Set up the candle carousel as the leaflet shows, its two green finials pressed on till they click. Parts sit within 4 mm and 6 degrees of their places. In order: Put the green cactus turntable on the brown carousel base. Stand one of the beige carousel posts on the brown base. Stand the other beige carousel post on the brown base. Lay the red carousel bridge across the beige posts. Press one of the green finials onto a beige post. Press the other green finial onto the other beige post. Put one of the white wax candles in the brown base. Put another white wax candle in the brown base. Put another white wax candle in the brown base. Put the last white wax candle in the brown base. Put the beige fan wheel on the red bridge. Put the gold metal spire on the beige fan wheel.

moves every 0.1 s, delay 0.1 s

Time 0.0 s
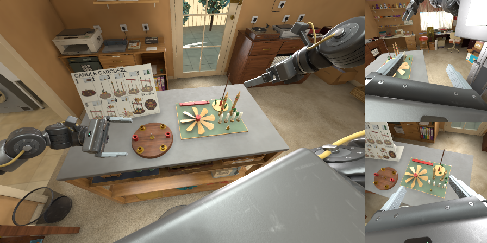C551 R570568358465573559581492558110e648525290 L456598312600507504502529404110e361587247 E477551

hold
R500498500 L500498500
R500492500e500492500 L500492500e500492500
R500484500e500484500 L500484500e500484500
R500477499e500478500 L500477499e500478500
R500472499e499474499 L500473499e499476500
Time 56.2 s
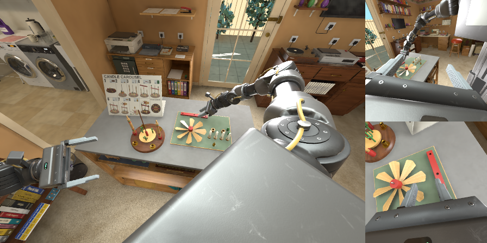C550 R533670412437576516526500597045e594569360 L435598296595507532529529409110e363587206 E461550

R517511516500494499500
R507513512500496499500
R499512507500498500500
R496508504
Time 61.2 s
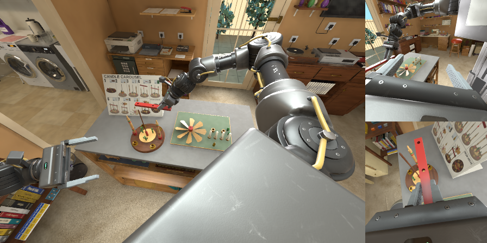C550 R468625382436576511517500599023e571549369 L435598296595507532528529408110e363587206 E461550

R466473480e468482504
R473480484e473483502
R481491488e480491501
R487502491e484500501
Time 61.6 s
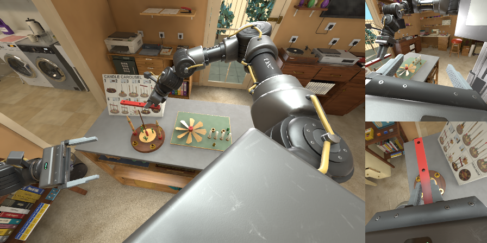C550 R455615374436576511517500599023e559542371 L435598296595507532528529408110e363587206 E461550

R494508495e492505501
R498510499
R500507500
R500503500
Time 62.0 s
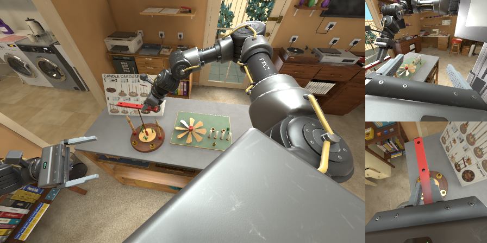C550 R453618372437576511517500599023e555543371 L435597296595507532528529408110e363587206 E461550

R500500500500501500500
hold
hold
hold
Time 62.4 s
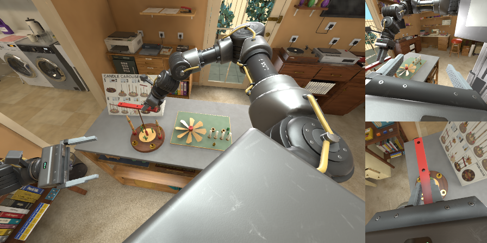C550 R453618373437577511518500598023e555543371 L435597296595507532529529409110e363587206 E461550

hold
R501502499
R501504499
R501506499
R501506500
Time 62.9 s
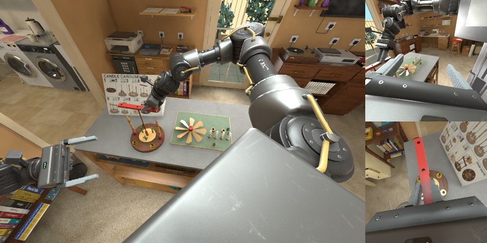C550 R453619372437576511517500598023e555544372 L435597296595507532529529409110e363587206 E461550

R501506500
R500506500
R500506500
R500506500
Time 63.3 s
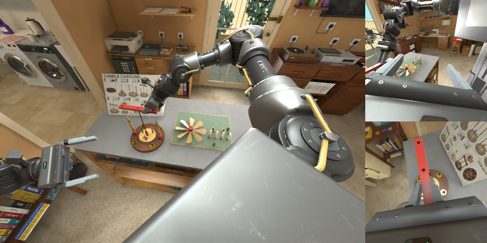C550 R453622372437577511518500598023e555546372 L435597296595507532529529408110e363587206 E461550

R500506500
R500506500
R500506500
R500506500
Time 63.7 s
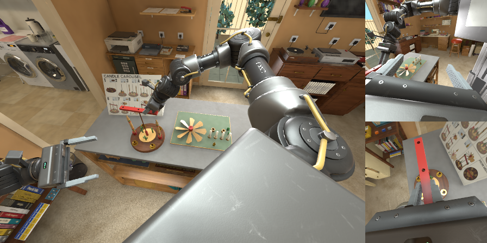C550 R453625372437577511518500598023e554548372 L435597296595507532529529408110e363587206 E461550

R500506499
R500506499
R500506499
R500506500
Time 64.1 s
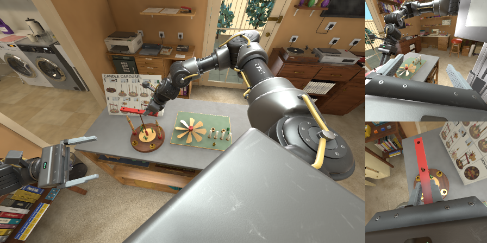C550 R453627372437577511518500598023e554549372 L435597296595507532529529409110e363587206 E461550

R500506500
R501505500
R501505500
R500506500
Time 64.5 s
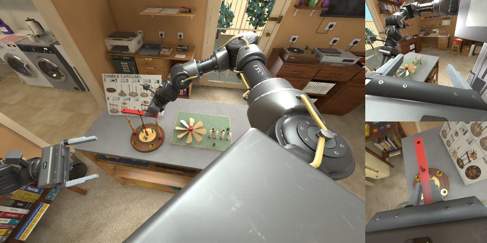C550 R453630372437577511517500598023e554551372 L435597296595507532529529408110e363587206 E461550

R500506500
R500506500
R500506500
R500506500
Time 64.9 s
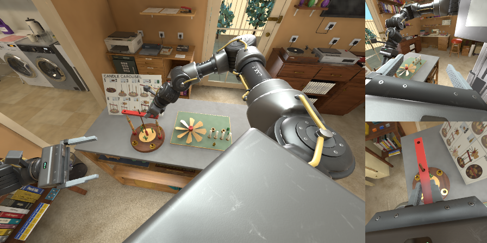C550 R453632372437577511517500598023e554552372 L435597296595507532529529409110e363587206 E461550

R500506500
R501506499
R501506499
R500506500
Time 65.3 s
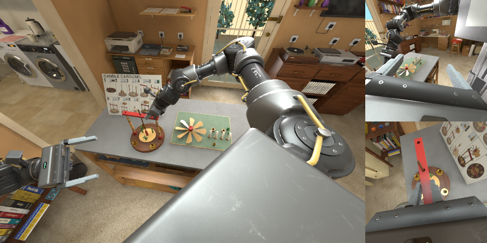C550 R453634372437577511518500598023e553554372 L435597296595507532529529408110e363587206 E461550

R500505500
R500505500
R500506500
R500506500
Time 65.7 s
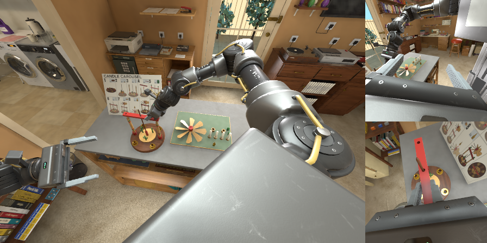C550 R453637372437576511517500598023e553555372 L435597296595507532529529408110e363587206 E461550

R500506500
R500506500
R500506499
R500506499
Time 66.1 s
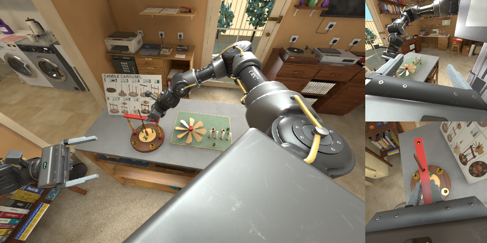C550 R453639372437577511518500598023e552557372 L435597296595507532529529408110e363587206 E461550

R501506500
R501506500
R500505500
R500504500
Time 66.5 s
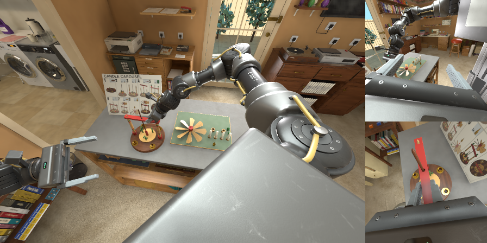C550 R453642372437577511517500598023e552559372 L435597296595507532529529408110e363587206 E461550

hold
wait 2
R500500500500500500523
hold
hold
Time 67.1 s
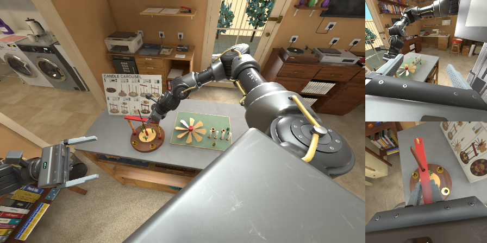C550 R453643372437577511517500598023e552559372 L435597296595507532529529409110e363587206 E461550

hold
hold
hold
R501498499
R504495499e504495500
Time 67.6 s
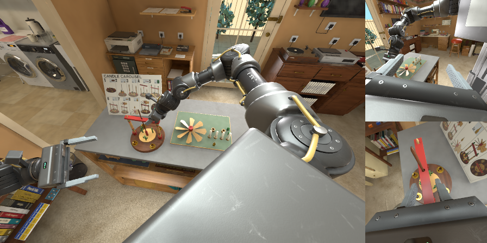C550 R453642372437577511517500598046e552559372 L435597296595507532529529408110e363587206 E461550

R509489499e509490500
R514483498e517488500
R520480496500500500487e522486499
R526480497500501501500
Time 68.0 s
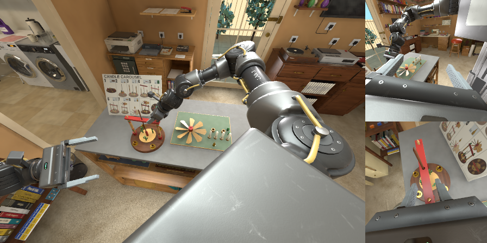C550 R457638372437577511518500598046e556557372 L435598296595507532529528408110e363587206 E461550

R533487499500503501500
R541498503500505502500
R547506505501507502500
R553512506501507502500
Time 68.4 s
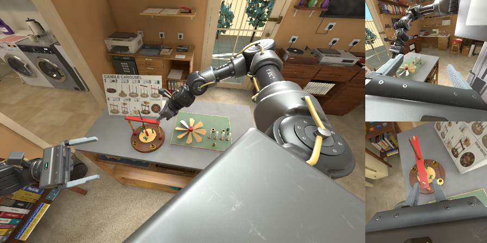C550 R471635372436575515523500597033e570555370 L435599296595507532529529409110e363587206 E461550

R557513505500506501500
R558514505500504501500
R557514504500501500500
R557515503499497498500
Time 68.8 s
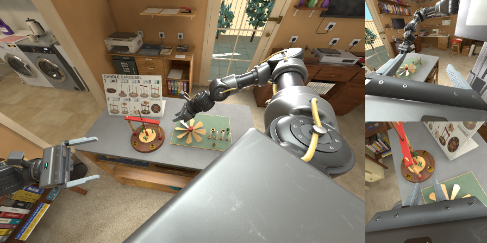C550 R494640374436574520530500595033e591558362 L435598296595507532528529408110e363587206 E461550

R557516502499496498500
R557517502
R556518502500500500500
R556518503501503501500
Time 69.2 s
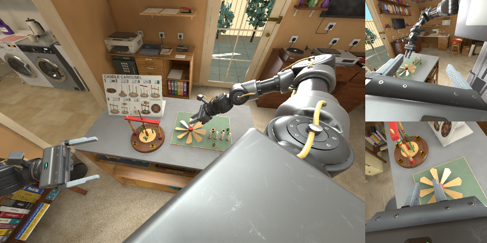C550 R520648376437575517526500596033e613559348 L435598296595507532529529408110e363587206 E461550

R555518503501506503500
R555519504501509505500
R555519504502511505500
R556519504503512505500
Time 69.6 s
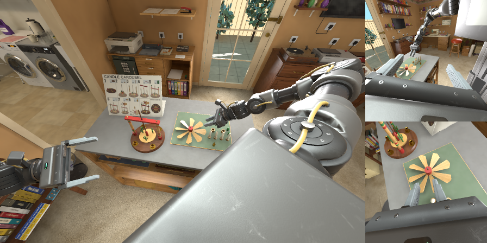C550 R539654377435572524535500594033e620558341 L435598296595507532528529409110e363587206 E461550

R555518504503512505500
R556519504503513506500
R554519504503512506500
R552518504504512505500
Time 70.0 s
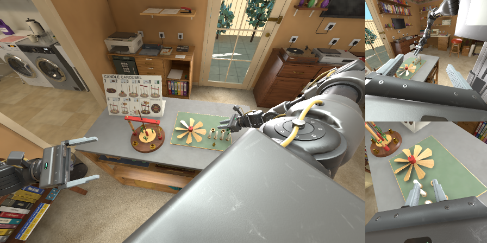C550 R562662379435566538551500586033e624557336 L435598296595507532529529409110e363587206 E461550

R544518504503511504500e487519513
R532519503503508503500e486526511
R520520502502505502500e491528505
R511517500e495522501
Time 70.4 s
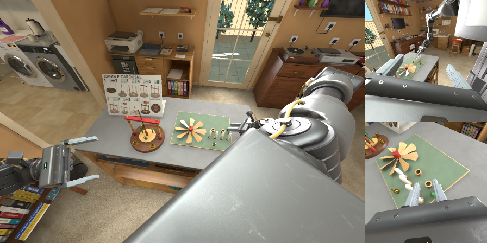C550 R578669381437561548561500580033e620563340 L435598296595507532529529408110e363587206 E461550

R505512499e497515500
R501506500e498508500
hold
R500501500500501500500
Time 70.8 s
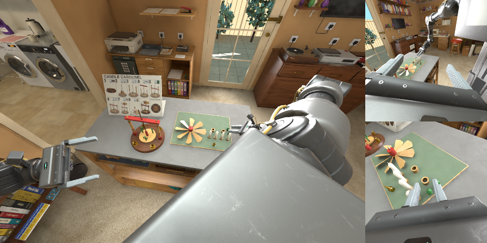C550 R580674381438561549562500579033e618570341 L435598296595507532529529409110e363587206 E461550

hold
R500500499
hold
hold
R500503500
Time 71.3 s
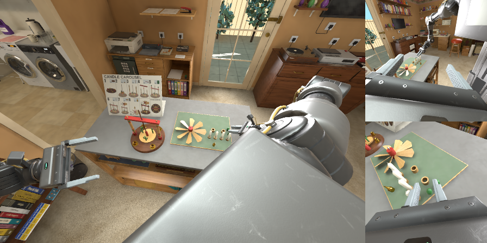C550 R580674381438561550563500578033e618570341 L435598296595507532528529408110e363587206 E461550

R499508500500499500500
R499515500
R499520500
R500521500
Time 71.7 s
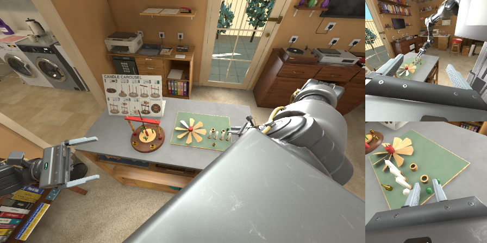C550 R580678381437561549562500579033e617574341 L435598296595507532529529409110e363587206 E461550

R500518500
R500513500
R500509500
R500505500
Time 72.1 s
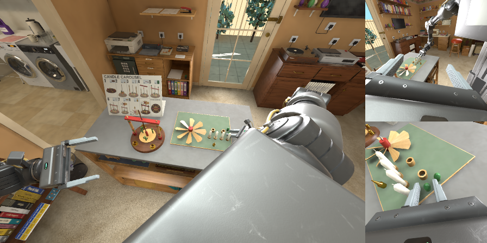C550 R579685381437560549562500579033e613583341 L435598296595507532528529408110e363587206 E461550

hold
hold
R500500500500500500467
hold
hold
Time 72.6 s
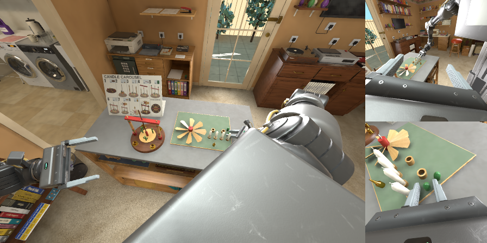C550 R579686381437560549562500579024e613583341 L435598296595507532529529409110e363587206 E461550

hold
hold
hold
R501494500
R501487501499501499500
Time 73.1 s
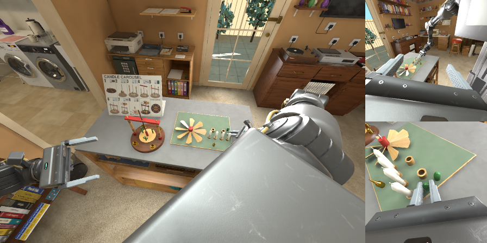C550 R579685381437560549562500579017e613583341 L435598296595507532528529408110e363587206 E461550

R499480501
R494477502
R485476507500502501500
R474476513500504501500
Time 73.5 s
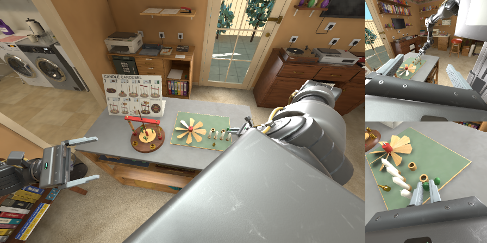C550 R577676382439561550563500577017e617573341 L435598296595507532528529409110e363587206 E461550

R464474518500505500500
R458472520500506500500
R455470521500506500500
R455470521500506500500
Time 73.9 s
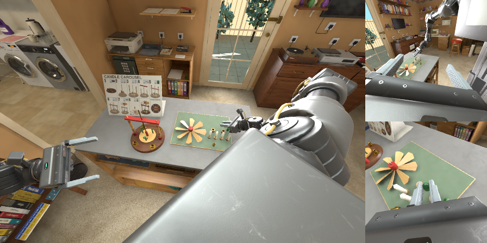C550 R564667389443561555569500572017e618566342 L435598296595507532528529408110e363587206 E461550

R455470522500506500500
R455471522499507500500
R453471520499506500500
R452472518500506500500
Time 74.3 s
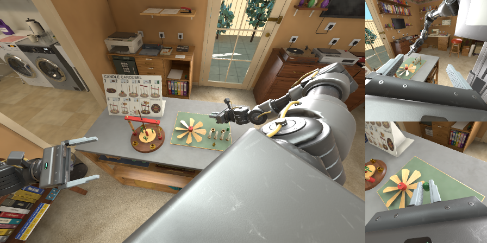C550 R543654398448561560576501565017e617562344 L435598296595507532528529408110e363587206 E461550

R451474514500505500500
R449475511500505500500
R448476509500504500500
R447477506500503500500e470507523
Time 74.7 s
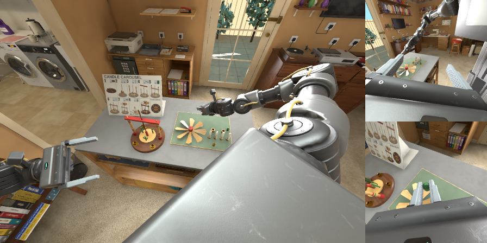C550 R525645403452561563580500560017e612565348 L435598296595507532528529409110e363587206 E461550

R446479503500502500500
R445480500
R444484496
R445485494
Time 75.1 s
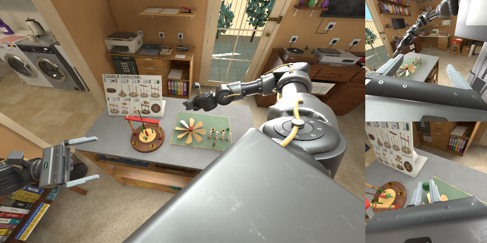C550 R500636403454561564581500558017e595568359 L435598296595507532528529408110e363587206 E461550

R444485492
R444486491
R444487490
R443486490
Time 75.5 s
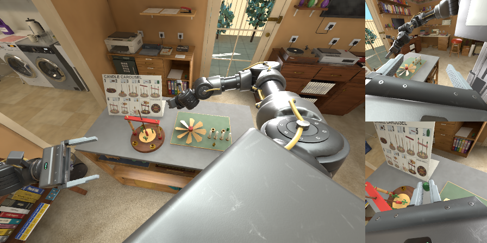C550 R481631400453561564581500559017e580570365 L435598296595507532528529409110e363587206 E461550

R444487489e437498512
R444488489
R444490488500502500500
R445492486500504500500
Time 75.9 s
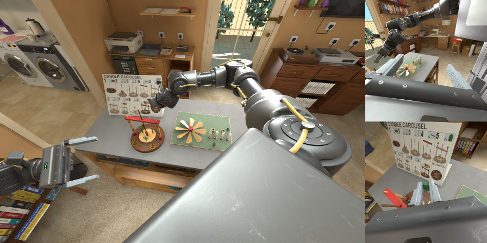C550 R458626396453561564581500558017e556570370 L435598296595507532529529408110e363587206 E461550

R447496483500506499500
R450499482500507499500
R453503480500509500500
R458506479500511500500
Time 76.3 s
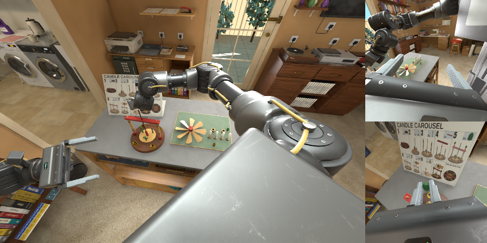C550 R435624388460561568587500550017e521573365 L435598296595507532529529408110e363587206 E461550

R466510479500512500500
R473512481500512500500
R482516486500509500500
R489519491500506500500
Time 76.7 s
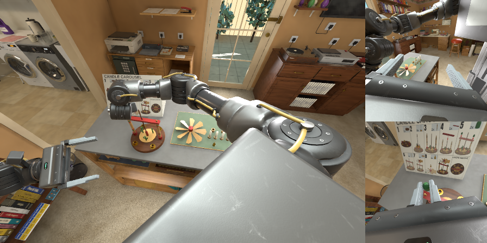C550 R423629381471562573593500536017e500578354 L435598296595507532529529409110e363587206 E461550

R496518497
R500513499500501500500
R501507500
hold
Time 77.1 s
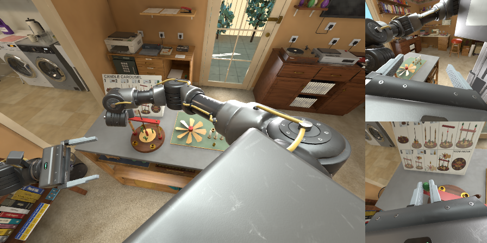C550 R422634380473561574594500534017e498580351 L435598296595507532528529408110e363587206 E461550

hold
hold
R501500500
hold
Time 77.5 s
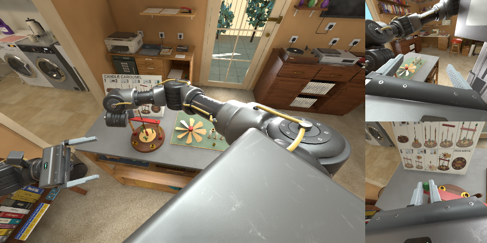C550 R421635380473561574594500534017e498580352 L435598296595507532529529409110e363587206 E461550

hold
hold
hold
R500502500501500500500
R500504500
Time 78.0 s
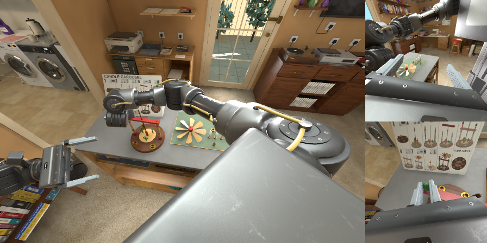C550 R422635380473561574594500534017e498580352 L435598296595507532529529409110e363587206 E461550

R500506499
R500506499
R501506500
R501506500
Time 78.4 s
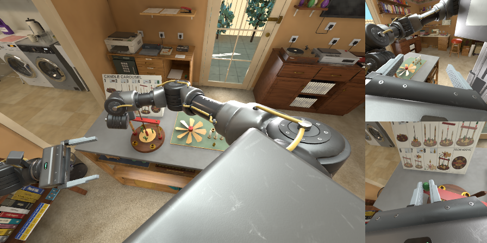C550 R422637379473561575594500534017e498581351 L435598296595507532529529408110e363587206 E461550

R500506500
R500506500
R500506501
R501507501
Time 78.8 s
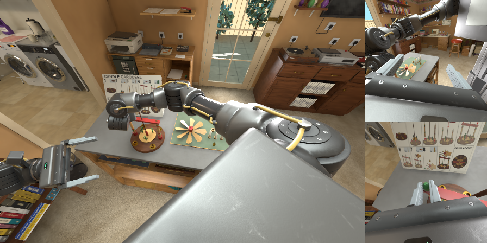C550 R421639380473560575594500534017e498582351 L435598296595507532529529409110e363587206 E461550

R500509501
R500511501
R500511502
hold
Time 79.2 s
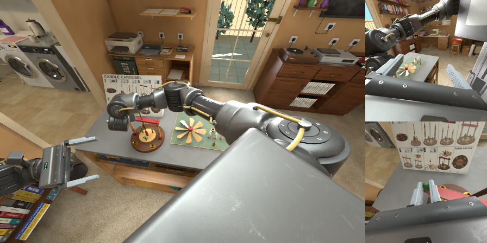C550 R421640380473559576594500533017e498582352 L435598296595507532528529409110e363587207 E461550

R501508501
R501506500
R501504500
R501502500
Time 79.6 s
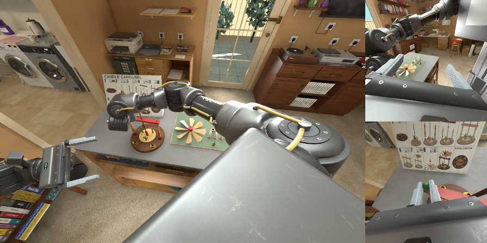C550 R421640380473560576594500534017e498582352 L435598296595507532528529409110e363587207 E461550

R501501500
hold
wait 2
R500500500500500500516
hold
